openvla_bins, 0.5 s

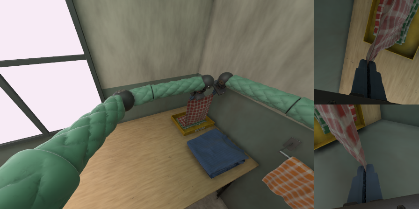R 474 -96 940, 10 35 93, -33 -87 36, 2. L 262 -46 870, -18 44 88, 33 87 -37, 2. Base. Head 8 35. Camera 821, -1 -81 -58

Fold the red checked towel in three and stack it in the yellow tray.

121 138 159 128 128 128 11 121 138 159 129 128 128 0 128 128 128 128 128
